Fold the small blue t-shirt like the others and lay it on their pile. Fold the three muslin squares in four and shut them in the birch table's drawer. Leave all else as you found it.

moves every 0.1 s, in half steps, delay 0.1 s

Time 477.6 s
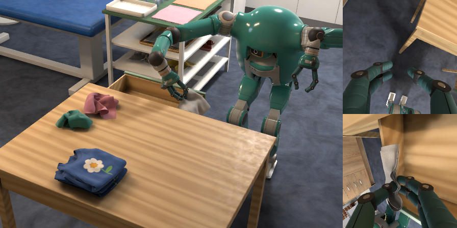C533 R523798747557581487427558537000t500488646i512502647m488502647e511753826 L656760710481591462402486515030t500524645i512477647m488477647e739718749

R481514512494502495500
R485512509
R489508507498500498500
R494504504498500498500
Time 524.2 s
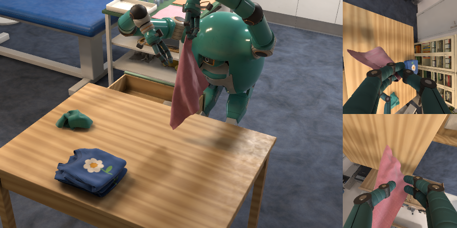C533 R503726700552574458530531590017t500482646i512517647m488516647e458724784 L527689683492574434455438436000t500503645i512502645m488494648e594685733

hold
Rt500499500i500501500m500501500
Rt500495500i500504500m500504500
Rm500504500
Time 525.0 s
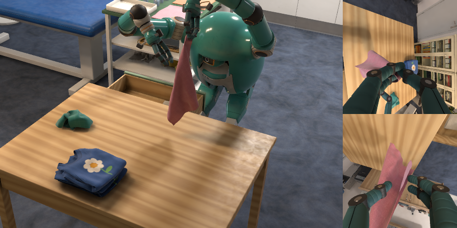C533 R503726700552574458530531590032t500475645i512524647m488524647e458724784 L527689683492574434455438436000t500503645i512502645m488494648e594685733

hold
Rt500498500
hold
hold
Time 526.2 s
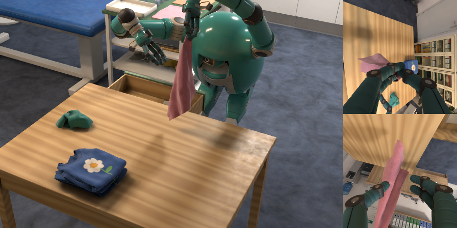C533 R493729706563561452539529587042t500470646i512529647m488529647e447733796 L527689683491574434455438436000t500503645i512502645m488494648e594685733

R454524524491504471500i500501500m500501500
R458526522493502468500
R462532519493500468500
R463536517491500469500t500499500i500501500m500501500
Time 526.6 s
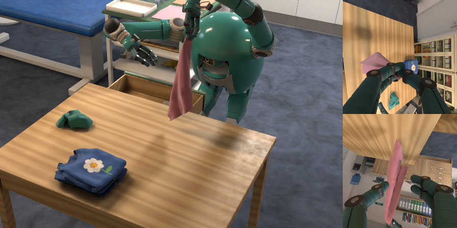C533 R485733710573545448546525585043t500469646i512530647m488530647e442740805 L527689683491574434455438436000t500503645i512502645m488494648e594685733

R465540515491500469500 L500500500500500498500
R467544515491498469500
R471548513491498469500
R475550510493498468500
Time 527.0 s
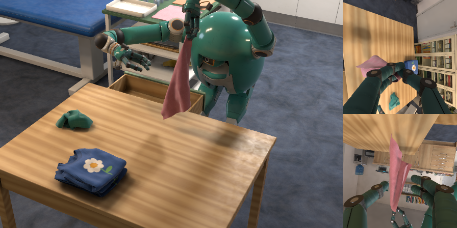C533 R477743714582521446551518584045t500468646i512530647m488530647e439755814 L527689683492574434455438436000t500503645i512502645m488494648e594685734

R480544506494500474500
R488532503494500482500
R494516503
hold
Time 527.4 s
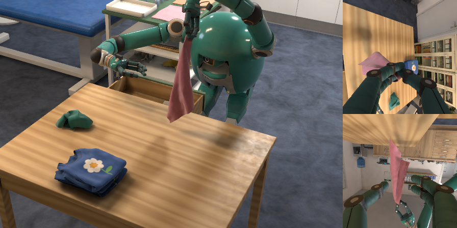C533 R474749715584507446553514584045t500468646i512530647m488530647e440764817 L527689683492574434455438436000t500503645i512502645m488494648e594685734

hold
hold
hold
R500500500500500498500
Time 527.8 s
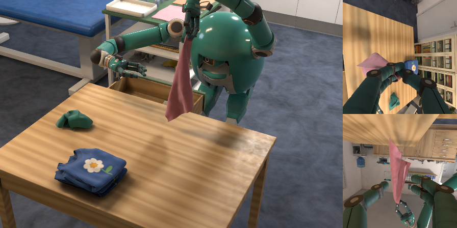C533 R474749715584508446553514584045t500468646i512530647m488530647e440764817 L527689683492574434455438436000t500503645i512502645m488494648e594685734

hold
hold
hold
hold
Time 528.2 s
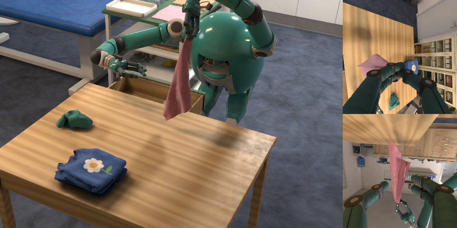C533 R474749715584507446553514584045t500468646i512530647m488530647e440764817 L527689683492574434455438436000t500503645i512502645m488494648e594685734

hold
hold
hold
hold
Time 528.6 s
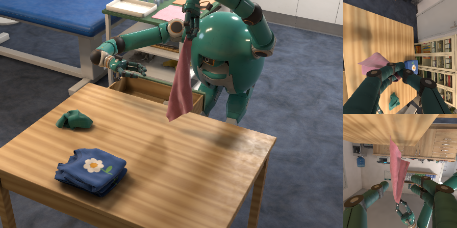C533 R474749715584507446553514584045t500468646i512530647m488530647e440764817 L527689683492574434455438436000t500503645i512502645m488494648e594685734

hold
hold
hold
hold
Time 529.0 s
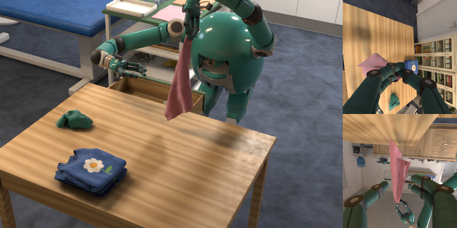C533 R474749715584507446553514584045t500468646i512530647m488530647e440764817 L527689683492574434455438436000t500503645i512502645m488494648e594685734

hold
hold
hold
hold
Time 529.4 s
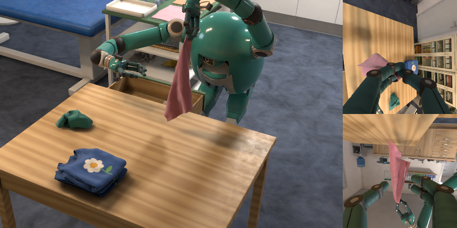C533 R474749715584507446553514584045t500468646i512530647m488530647e440764817 L527689683492574434455438436000t500503645i512502645m488494648e594685734

hold
hold
hold
hold
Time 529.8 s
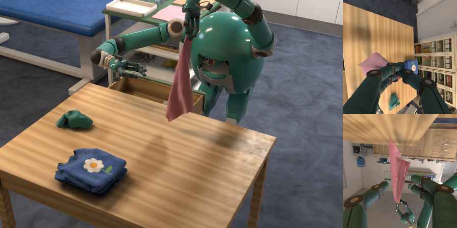C533 R474749715584507446553514584045t500468646i512530647m488530647e440764817 L527689683492574434455438436000t500503645i512502645m488494648e594685734

hold
hold
hold
hold
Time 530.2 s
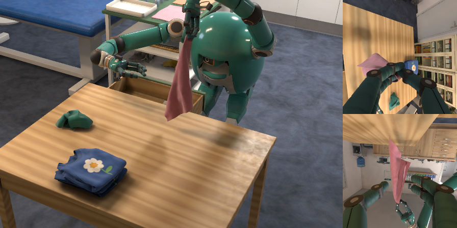C533 R474749715584507446553514584045t500468646i512530647m488530647e440764817 L527689683492574434455438436000t500503645i512502645m488494648e594685734

hold
hold
hold
hold
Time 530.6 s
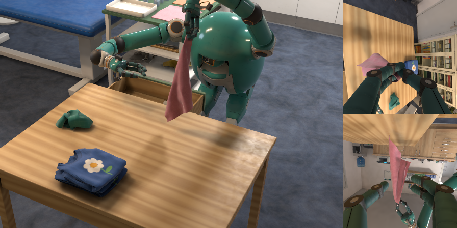C533 R474749715584507446553514584045t500468646i512530647m488530647e440764817 L527689683492574434455438436000t500503645i512502645m488494648e594685734

hold
hold
hold
hold
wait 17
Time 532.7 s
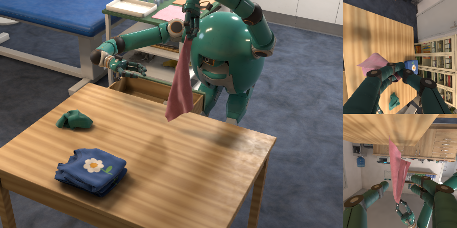C533 R474749715584507446553514584045t500468646i512530647m488530647e440764817 L527689683492574434455438436000t500503645i512502645m488494648e594685734

hold
hold
hold
hold
hold
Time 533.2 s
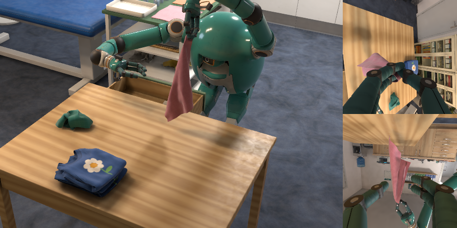C533 R474749715584507446553514584045t500468646i512530647m488530647e440764817 L527689683492574434455438436000t500503645i512502645m488494648e594685734

hold
hold
hold
hold
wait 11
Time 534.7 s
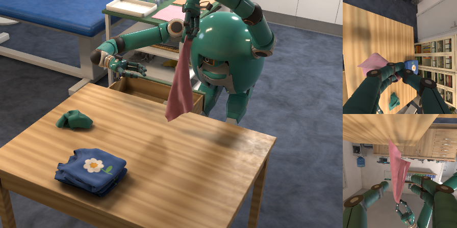C533 R474749715584507446553514584045t500468646i512530647m488530647e440764817 L527689683492574434455438436000t500503645i512502645m488494648e594685734

hold
hold
hold
hold
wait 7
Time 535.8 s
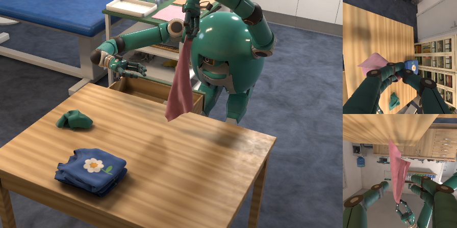C533 R474749715584507446553514584045t500468646i512530647m488530647e440764817 L527689683492574434455438436000t500502645i512502645m488494648e594685734

hold
hold
hold
hold
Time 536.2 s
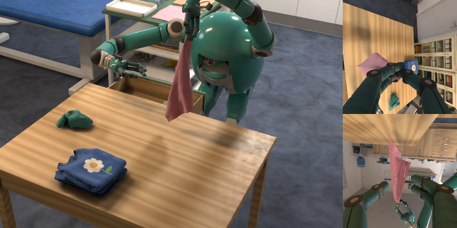C533 R474749715584507446553514584045t500468646i512530647m488530647e440764817 L527689683492574434455438436000t500502645i512502645m488494648e594685734

hold
hold
hold
hold
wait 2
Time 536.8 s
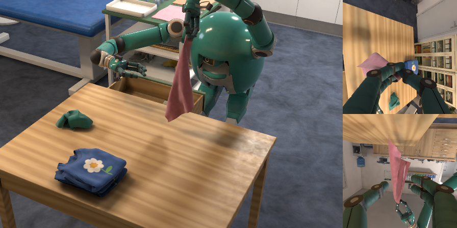C533 R474749715584507446553514584045t500468646i512530647m488530647e440764817 L527689683492574434455438436000t500502645i512502645m488494648e594685734

hold
hold
hold
hold
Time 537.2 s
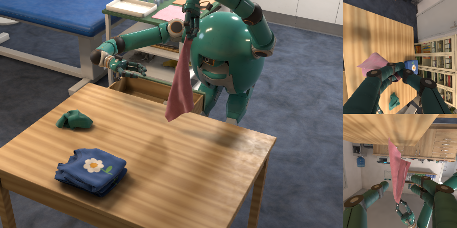C533 R474749715584507446553514584045t500468646i512530647m488530647e440764817 L527689683492574434455438436000t500502645i512502645m488494648e594685734

hold
hold
hold
hold
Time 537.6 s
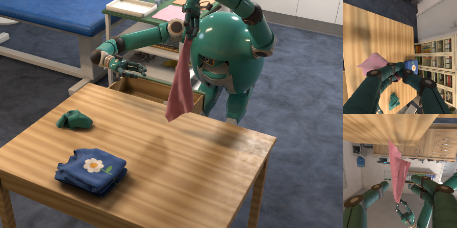C533 R474749715584507446553514584045t500468646i512530647m488530647e440764817 L527689683492574434455438436000t500502645i512502645m488494648e594685734

hold
hold
hold
hold
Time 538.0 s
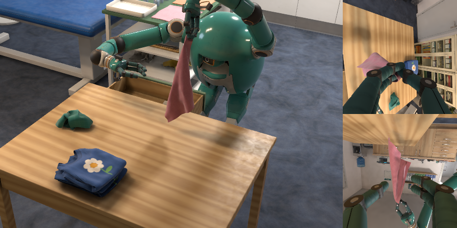C533 R474749715584507446553514584045t500468646i512530647m488530647e440764817 L527689683492574434455438436000t500502645i512502645m488494648e594685734

hold
hold
hold
hold
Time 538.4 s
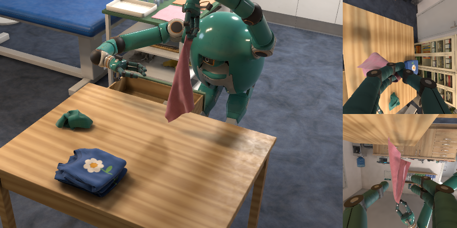C533 R474749715584507446553514584045t500468646i512530647m488530647e440764817 L527689683492574434455438436000t500502645i512502645m488494648e594685734

hold
hold
hold
hold
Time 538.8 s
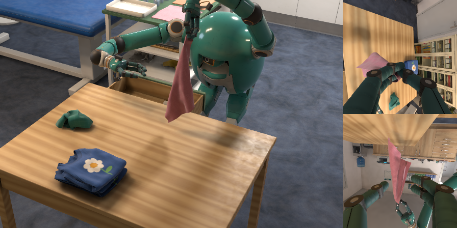C533 R474749715584507446553514584045t500468646i512530647m488530647e440764817 L527689683492574434455438436000t500502645i512502645m488494648e594685734

R514500505502504500500
R529500512504512500500t500501500i500499500m500499500
R544500520506518501500
R556498523508522499500
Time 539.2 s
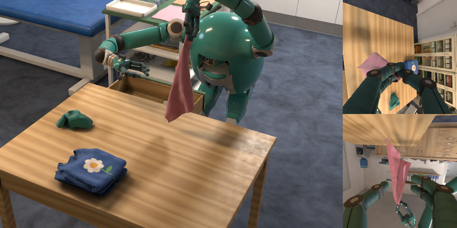C533 R480749717579509440559512580044t500469646i512530647m488530647e438763824 L527689683492574434455438436000t500502645i512502645m488494648e594685734

R562498523508526499500t500505499i500496499m500496499
R564500519508526499500t500503500i500497500m500497500
R563500513510524499500t500505499i500496499m500496499
R559498505510524499500t500501500i500499500m500499500
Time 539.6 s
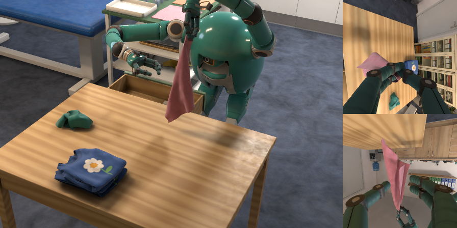C533 R493750720567513427573506568037t500473645i512527646m488527646e437753834 L527689683492574434455438436000t500502645i512502645m488494648e594685734

R542498500506518501500t500504500i500497500m500497500
R528498498504512502500t500499501i500500501m500500501
R522500496504510500500
R522502494504510502500t500498500i500501500
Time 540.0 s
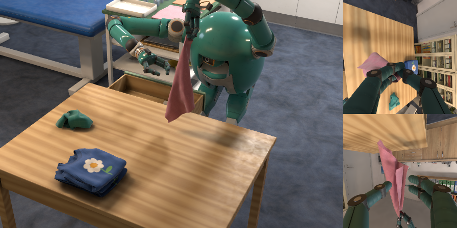C533 R501749720558516420581504559035t500474646i512526647m488526647e437741834 L527689683492574434455438436000t500502645i512502645m488494648e593685734

R520500494502508502500
R514496499502506500500
R506498501e502486500 Le502500500
R502500502e496510500
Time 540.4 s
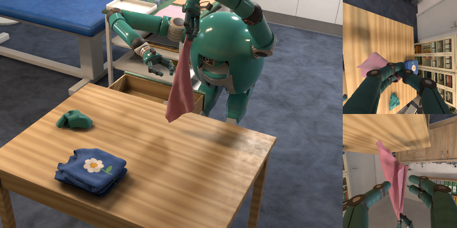C533 R503749719554517418583504555036t500473645i512526646m488526647e438732833 L527689683492574434455438436000t500502645i512502645m488494648e594685734

Re496522498 Le498502500
R500500500500500498500e496524498 Le500500498
R500500500e496528498 Le502498498
Re496530498 Le500500498
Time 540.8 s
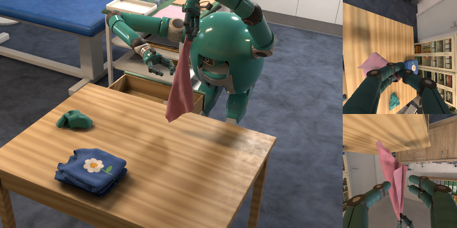C533 R503749719554517418583503555036t500473645i512526646m488526647e437738833 L527689683492574434455438436000t500502645i512502645m488494648e593685734

Re496532496
Re498536496 Le498502498
Re498544496
Re498548496
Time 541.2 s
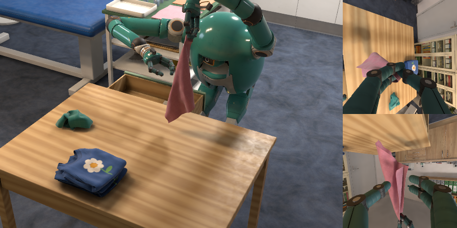C533 R504749719554517418583503555036t500473645i512526646m488526647e437745833 L527689683492574434455438436000t500502645i512502645m488493648e593686733

Re499548494
Re501552492
Re505560488
Re509568483
